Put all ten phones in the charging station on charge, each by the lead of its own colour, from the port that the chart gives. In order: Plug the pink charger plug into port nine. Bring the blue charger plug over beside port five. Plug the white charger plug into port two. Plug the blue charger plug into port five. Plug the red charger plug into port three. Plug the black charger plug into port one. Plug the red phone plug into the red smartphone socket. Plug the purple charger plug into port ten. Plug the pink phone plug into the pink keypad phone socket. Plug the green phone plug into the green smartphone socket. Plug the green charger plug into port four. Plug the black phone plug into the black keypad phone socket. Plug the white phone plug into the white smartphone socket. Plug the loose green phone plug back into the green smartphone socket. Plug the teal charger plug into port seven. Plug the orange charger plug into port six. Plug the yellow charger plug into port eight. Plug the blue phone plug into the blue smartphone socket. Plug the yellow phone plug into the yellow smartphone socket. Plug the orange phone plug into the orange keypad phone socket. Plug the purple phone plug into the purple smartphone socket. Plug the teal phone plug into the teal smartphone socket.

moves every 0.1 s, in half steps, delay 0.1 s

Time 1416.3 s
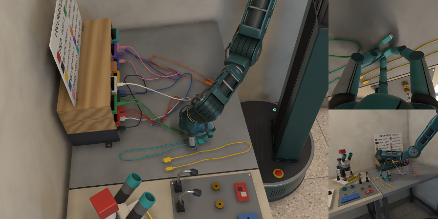C552 R513766419508600498571493430023t500486652i527515652m487507653e553706465

hold
hold
hold
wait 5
R498504499501500498500
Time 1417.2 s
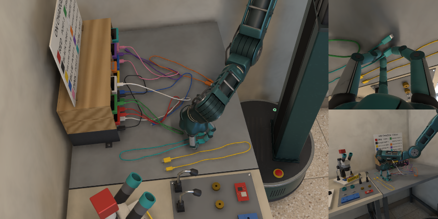C552 R512766419508600498571493430023t500486652i527516652m487507653e553706465

R498498499502500494500
R500496500
R502498501
R504504501499500504500
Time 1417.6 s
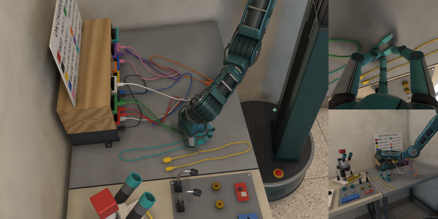C552 R512765419510599499571492430023t500486652i527515653m487507653e552706464

R502506501498500508500
R502508501
R500510500
hold
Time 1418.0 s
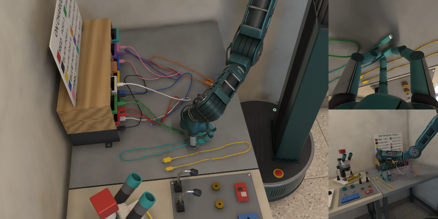C552 R513766419507600498571494430023t500486652i527515652m487507653e553707465

hold
hold
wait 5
Rt500506500m505497500
hold
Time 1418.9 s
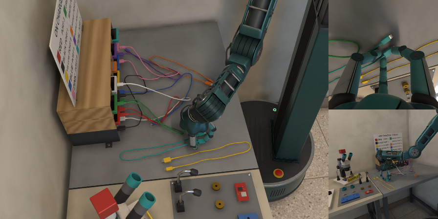C552 R513766419508600498571494430022t500487653i527515652m488507653e553706465

hold
Rm505497499
Rt500504499m507496497
Rt500505498m509495496
Rt500507497m510494494
hold
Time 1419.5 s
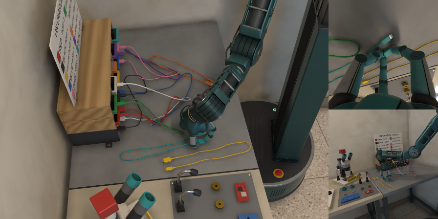C552 R513766419507600498571494430017t500491653i527516652m491505654e553706465

Rt500508496
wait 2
R500500500501500498500
R500492500502500494500
R498480499504500487500t500501500m502499499
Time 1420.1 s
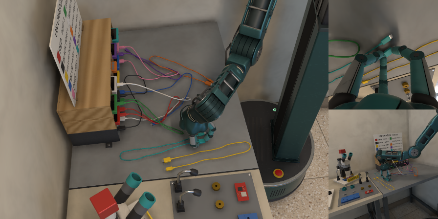C552 R513765419510600499571492430017t500491653i527516653m491505653e553706465

R496472499505500483500t500501499m503498498
R496480499504500487500m505497497
Rt500503498m507496496
R500498500t500505497m509495495
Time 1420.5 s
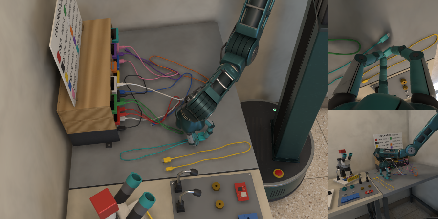C552 R513761419519598502570488429017t500490653i527515653m491505653e549702462

Rt500506497m510494494
hold
hold
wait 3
Rt500501500i494496500m502499499
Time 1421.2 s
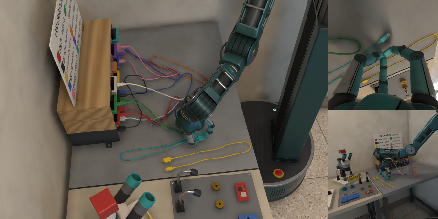C552 R513761419518598502570488429017t500491652i527516653m491505653e549702462

Ri495497501m503498499
Rt500503500i494497500m505497498
Rt500505499i494496499m507496497
Rt500506499i493496499m509495496
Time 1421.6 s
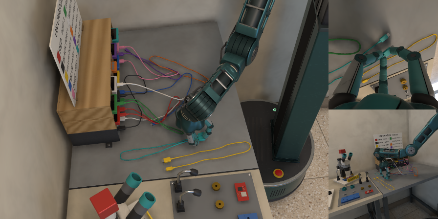C552 R513761419518598502570488429015t500490654i523513654m491505654e549702462

Rt500507497m510494495
Rt500507496i493496498m510494494
hold
hold
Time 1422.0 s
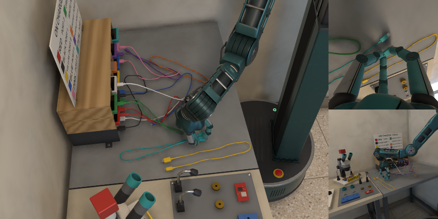C552 R513761419518598502570488429014t500491653i523513655m491505654e549702462

hold
R500482500490502506500
R501466502480502511500
R504462509468506516500
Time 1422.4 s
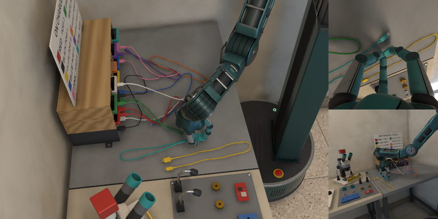C552 R512759419516599497570487429014t500491653i523513655m491505653e551706465

R502464515459510522500
R500460529450516521500
R497454541446522520500
R494456557448530516500
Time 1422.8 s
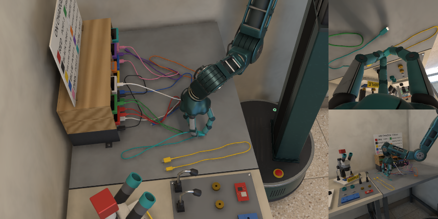C552 R512749423497592461565472429014t500491653i523513655m491505653e560717483

R491462570451538511500
R487472577453544503500
R485480577457546498500
R483486576458550494500
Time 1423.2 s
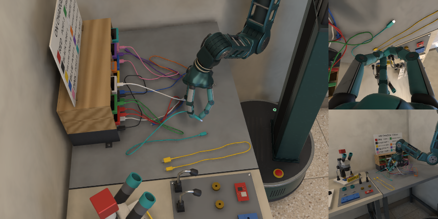C552 R509742436480576438547453426014t500491653i523513655m491505653e571723502

R483488574460552493500
R482490572462554489500
R482492570462554487500
R481494567462554487500
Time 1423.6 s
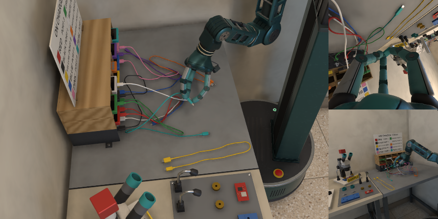C552 R505739451458558430515429431014t500491653i523513655m491505653e582724512

R478494562462554487500
R477494560462556487500
R475492559462554487500
R472492556462554489500
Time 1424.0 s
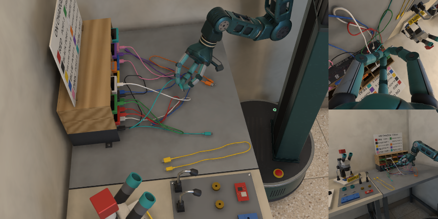C552 R500737465436544438484412454014t500491653i523513655m491505653e591723514

R468492553460552489500
R466492553458552488500
R462492554458552488500
R458490553457550490500
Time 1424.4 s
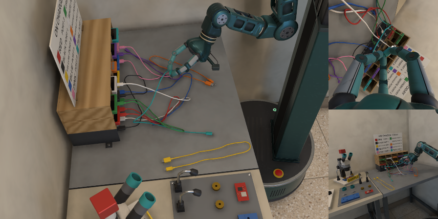C552 R492735477418534454465407493014t500491653i523513655m491505653e594722512

R455490550455548491500
R450490550453548491500
R443488548453546491500
R436488542455540491500
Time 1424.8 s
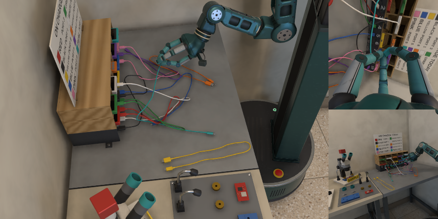C552 R482733489407529475464414537014t500491653i523513655m491505653e590723510

R430488534455536491500
R426490521457530490500
R423490509459522491500
R423492501463518490500
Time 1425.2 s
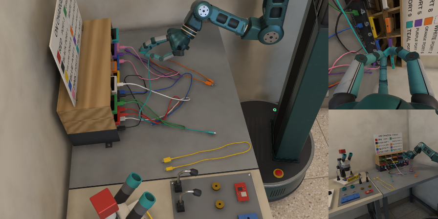C552 R464730495405530490472437573014t500491653i523513655m491505653e576724510

R424494497470514489500
R433494494479508492500
R445498495487504496500
R469498498
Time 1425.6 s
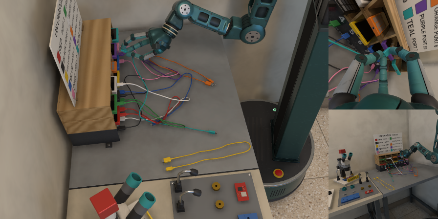C552 R450730494406534491475452584014t500491653i523513655m491505653e562722511

hold
hold
hold
hold
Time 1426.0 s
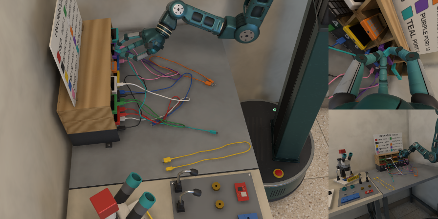C552 R449729494406534491475453585014t500491653i523513655m491505653e561722511

hold
hold
hold
hold
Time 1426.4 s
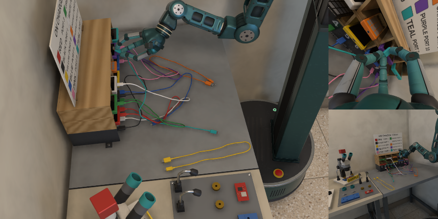C552 R449729494406534491475453584014t500491653i523513655m491505653e561722511

hold
hold
hold
hold
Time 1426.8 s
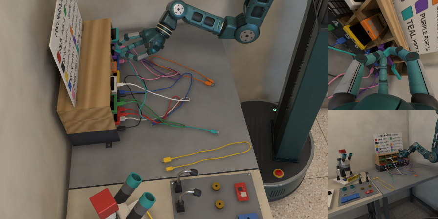C552 R449729494406534491475453584014t500491653i523513655m491505653e561722511

hold
hold
hold
hold
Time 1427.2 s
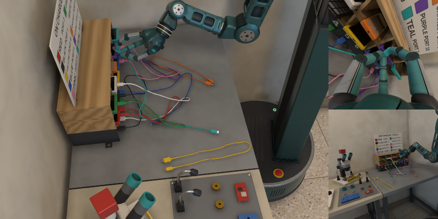C552 R449729494406534491475453584014t500491653i523513655m491505653e561722511

hold
hold
hold
hold
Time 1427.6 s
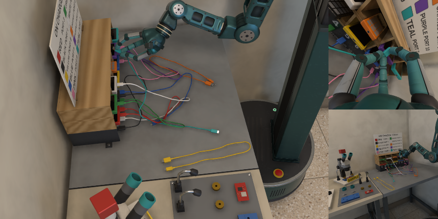C552 R449729494406534491475453584014t500491653i523513655m491505653e561722511

hold
hold
hold
hold
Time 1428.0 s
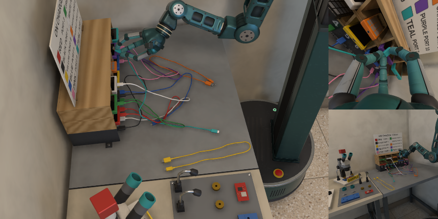C552 R449729494406534491475453584014t500491653i523513655m491505653e561722511

hold
hold
hold
hold
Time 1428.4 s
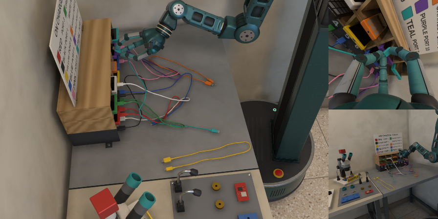C552 R449729494406534491475453584014t500491653i523513655m491505653e561722511

hold
hold
hold
hold
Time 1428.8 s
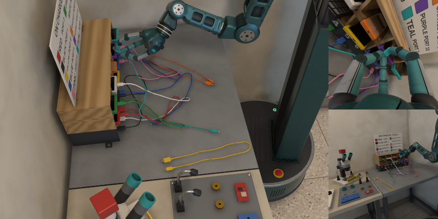C552 R449729494406534491475453584014t500491653i523513655m491505653e561722511

hold
hold
R498500499
R490498497501500498500
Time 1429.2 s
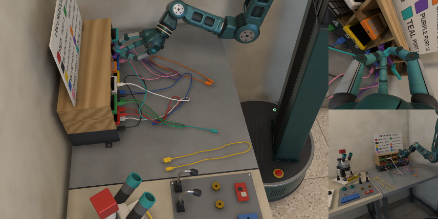C552 R449729494406534491475453584014t500491653i523513655m491505653e561722511

R484496498
R488490499
R500486500
R506480500
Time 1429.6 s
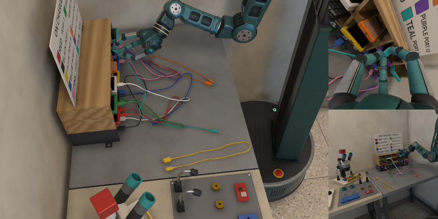C552 R447728494407535491474453584014t500491653i523513655m491505653e558721511

R508482500
R508480502t500501499m502499499
R506482502m503498498
R504482501t500502498m505497497
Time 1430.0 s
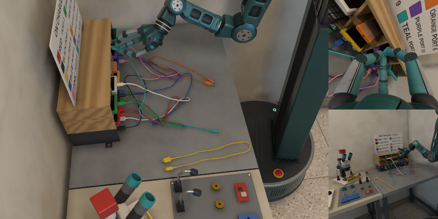C552 R448724494407535491474453584010t500490653i517510653m491505654e558721511

R502484501t500504498m507496496
R502486501t500505497m508495495
R502492501t500507497m509495495
R500496500
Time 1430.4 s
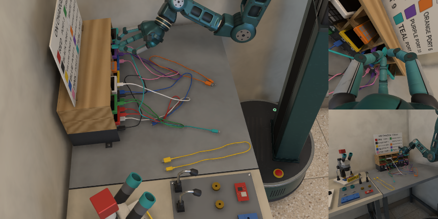C552 R449721494407535491474453584009t500490652i517510653m491505653e558721511

hold
hold
hold
hold
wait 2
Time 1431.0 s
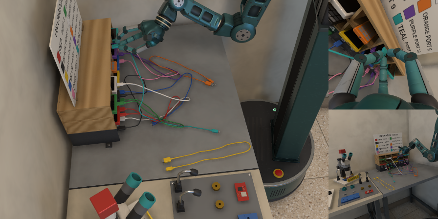C552 R449721494407535491475453584009t500491653i517510653m491505653e558721511

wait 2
Rt500502500i495497501m503498499
Rm505497498
Rt500504499m506496497
Rt500505498i494497499m508495495
Rt500506497i495497499m509495495
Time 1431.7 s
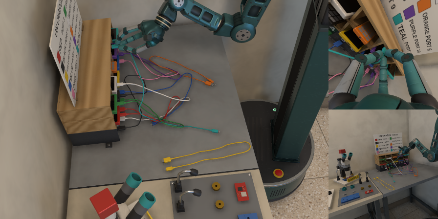C552 R449721494407535491475453584006t500491653i512507654m491505654e558721511

Rt500507496m510494494
hold
hold
hold
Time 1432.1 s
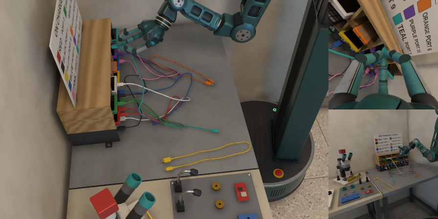C552 R449721494407535491475453584002t500491653i508505653m491505653e558721511

R504502499
R508504500
hold
hold
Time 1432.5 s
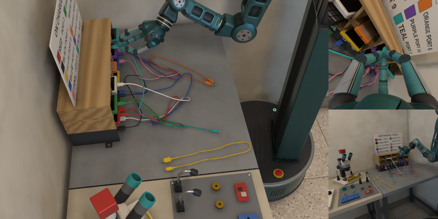C552 R450721494407535491475453584002t500491653i508505653m491505653e559721511

hold
R516520502498500499500
R530542504
R528564504498498499500
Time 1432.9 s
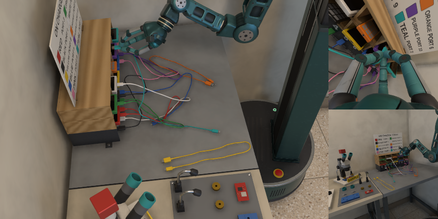C552 R453726495407535491474454585002t500491653i508505653m491505653e563722511

R516576502498498501500
R506586502499500504500
R502588501500500506500
R500586500500500506500
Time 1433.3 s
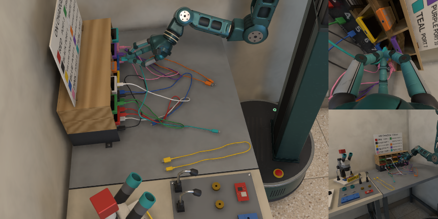C552 R455745495406531490475453585002t500491653i508505653m491505653e570723511

R500582500501500504500
R496572499502500501500
R492560498
R492534500501502498500
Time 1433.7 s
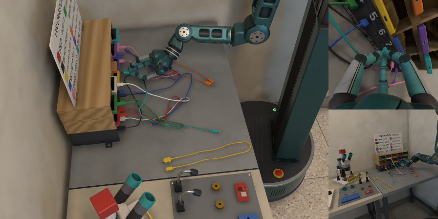C552 R454758495405530490476452585002t500491653i508505653m491505653e569723511

hold
R500500500501500498500
hold
hold
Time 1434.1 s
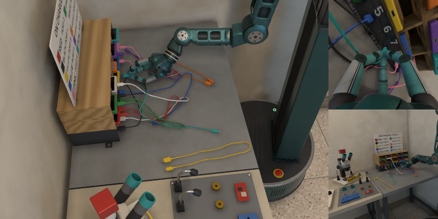C552 R454760495406531491476453585002t500491653i508505653m491505653e569723511

hold
hold
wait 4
R490500497508502494500
R483498495513504489500
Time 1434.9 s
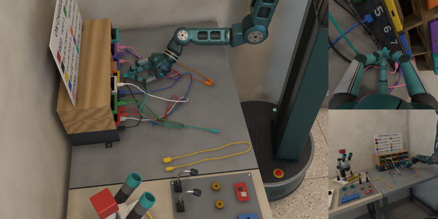C552 R453760495406532491476452584002t500491653i508505653m491505653e568723510

hold
R496500499503502497500
hold
hold
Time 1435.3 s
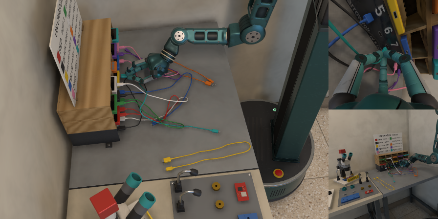C552 R451760494407537495475449582002t500491653i508505653m491505653e566723510

hold
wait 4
R500500500502500501500
R498500499
R496500499
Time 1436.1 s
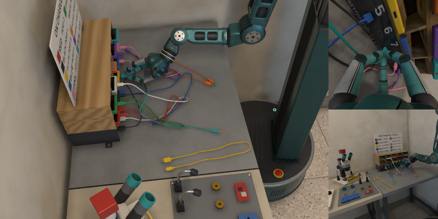C552 R451760494407537495475448582002t500491653i508505653m491505653e566723510

R494500500
R496502501
R496502499
R498500499
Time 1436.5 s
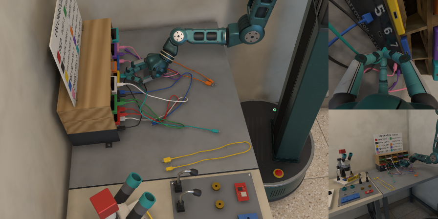C552 R450760494407537495475448582002t500491653i508505653m491505653e565723510

R498500501
R498498501
hold
R496498499
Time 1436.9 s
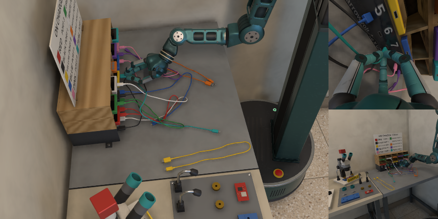C552 R450760494407537495475448582002t500491653i508505653m491505653e565723510

hold
R496500499
R494500500
hold
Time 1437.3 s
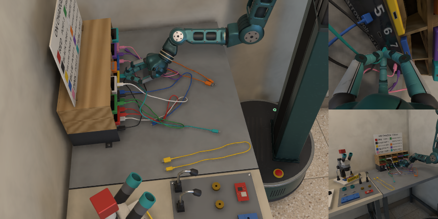C552 R450760494407537495475448582002t500491653i508505653m491505653e564723510

hold
Rt500501499m503499498
Rt500502499i498499499m504498498
Rt500503499m505497497
Rt500505499i498499499m507496497
Rt500506498m508495496
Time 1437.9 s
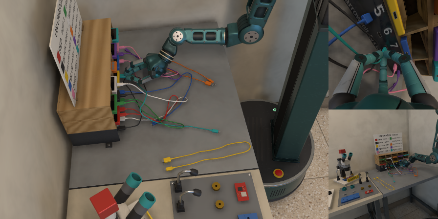C552 R450760494407537495475448582002t500491653i507504653m491505653e564723510

Rt500507498i498499499
hold
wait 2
R492498500
R490498499
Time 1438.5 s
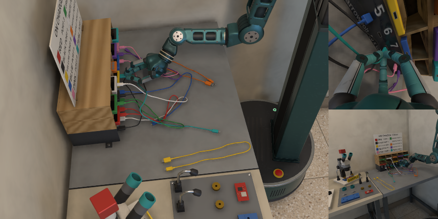C552 R450760494407537495475448582001t500491654i507504652m491505653e564722510

R490498499
R487498501
R485498500
hold
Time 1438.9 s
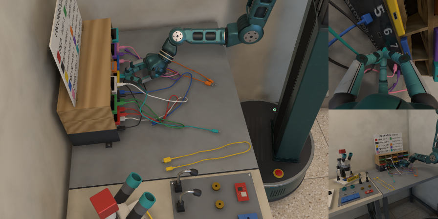C552 R449760494407537495475448582001t500491654i507504652m491505653e564722510

R485498500t500500498i501500500m503498498
R484496500t500501497m505497497
Rt500501497i501501501m507496496
Rt500503497
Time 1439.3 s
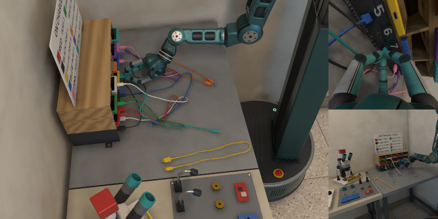C552 R449760494407537495475448582002t500490652i507504652m491505653e563722510

Rm505497498
Rt500506500i500500501
hold
hold
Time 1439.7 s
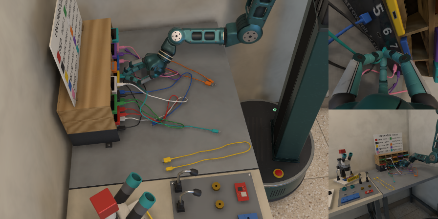C552 R449760494407537495475448582003t500491653i509505654m491505653e563722510

Rt500501500i497498498
hold
Rt500502499i498499498
Ri498499498
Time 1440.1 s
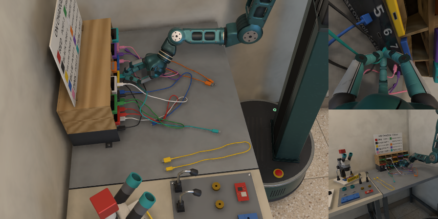C552 R449760494407537495475448582002t500491653i508504652m491505653e563722510

Rt500503498i497499497
R486494498
R484494500
hold
R484498500t500501500i500500501m504498498
